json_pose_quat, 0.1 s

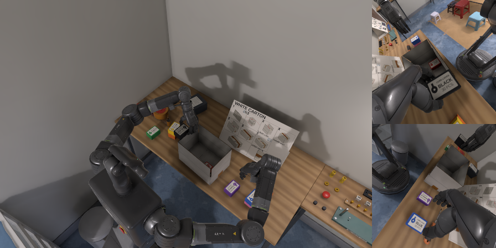R 502 -293 1024, -3 -26 -97, 0 97 -26, 75, tips 15 2 125, 21 92 126, 4 92 126, -13 93 122, -27 92 108. L 505 171 1045, -16 27 -95, 7 96 26, 52, tips 15 -13 124, 21 -80 125, 4 -80 125, -12 -74 122, -28 -75 109. Base. Camera -134 -522 2273, 42 45 -78, 70 -71 -3
{"right": {"position": [0.502, -0.293, 1.024], "rotation": [0.016, -0.004, -0.992, 0.129], "gripper": 0.075, "thumb": [0.015, 0.002, 0.125], "index": [0.021, 0.092, 0.126], "middle": [0.004, 0.092, 0.126], "ring": [-0.013, 0.093, 0.122], "little": [-0.027, 0.092, 0.108]}, "left": {"position": [0.505, 0.171, 1.045], "rotation": [0.086, -0.023, -0.987, -0.134], "gripper": 0.052, "thumb": [0.015, -0.013, 0.124], "index": [0.021, -0.080, 0.125], "middle": [0.004, -0.080, 0.125], "ring": [-0.012, -0.074, 0.122], "little": [-0.028, -0.075, 0.109]}, "base": [0.000, 0.000, 0.000]}

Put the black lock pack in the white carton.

{"right": {"position": [0.501, -0.324, 0.958], "rotation": [0.004, -0.005, -0.991, 0.130], "little": [-0.028, 0.094, 0.107]}, "left": {"position": [0.515, 0.089, 1.042], "rotation": [0.085, -0.022, -0.987, -0.132], "gripper": 0.037, "thumb": [0.016, -0.029, 0.122], "index": [0.021, -0.070, 0.124], "middle": [0.004, -0.073, 0.124]}, "base": [0.000, 0.000, -0.001]}
